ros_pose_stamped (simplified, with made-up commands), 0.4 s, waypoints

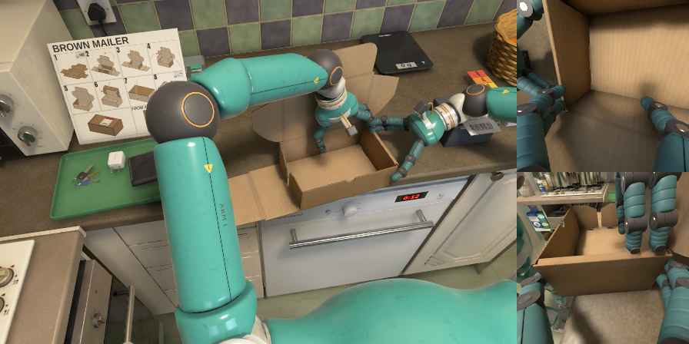R 484 -143 994, -10 90 -42, 99 11 -1, 126, tips 0 -81 141, 12 84 141, -12 81 142. L 523 -72 1020, 12 -37 -92, -10 92 -38, 104, tips 0 62 146, 12 -58 147, -12 -61 147. Base. Camera -15 183 1617, 62 -5 -79, -14 -99 -5
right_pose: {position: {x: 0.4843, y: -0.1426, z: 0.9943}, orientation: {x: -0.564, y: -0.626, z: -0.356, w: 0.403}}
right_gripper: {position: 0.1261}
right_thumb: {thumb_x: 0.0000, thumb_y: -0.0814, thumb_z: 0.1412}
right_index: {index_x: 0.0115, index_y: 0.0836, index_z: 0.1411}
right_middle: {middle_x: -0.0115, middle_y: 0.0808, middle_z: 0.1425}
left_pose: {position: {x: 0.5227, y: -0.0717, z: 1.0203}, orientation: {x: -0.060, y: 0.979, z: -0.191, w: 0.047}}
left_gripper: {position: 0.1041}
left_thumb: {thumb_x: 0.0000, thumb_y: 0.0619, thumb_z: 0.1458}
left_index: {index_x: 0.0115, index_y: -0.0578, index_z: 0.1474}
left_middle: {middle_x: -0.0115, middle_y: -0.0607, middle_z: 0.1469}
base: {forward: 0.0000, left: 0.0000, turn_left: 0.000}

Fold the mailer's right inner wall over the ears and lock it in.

right_pose: {position: {x: 0.4839, y: -0.1422, z: 0.9935}, orientation: {x: -0.562, y: -0.627, z: -0.353, w: 0.408}}
right_thumb: {thumb_x: 0.0000, thumb_y: -0.0799, thumb_z: 0.1420}
right_index: {index_x: 0.0115, index_y: 0.0791, index_z: 0.1433}
right_middle: {middle_x: -0.0115, middle_y: 0.0770, middle_z: 0.1440}
left_pose: {position: {x: 0.5213, y: -0.0687, z: 1.0164}, orientation: {x: -0.060, y: 0.983, z: -0.170, w: 0.045}}
left_gripper: {position: 0.0882}
left_thumb: {thumb_x: 0.0000, thumb_y: 0.0620, thumb_z: 0.1451}
left_index: {index_x: 0.0115, index_y: -0.0313, index_z: 0.1485}
left_middle: {middle_x: -0.0115, middle_y: -0.0603, middle_z: 0.1469}
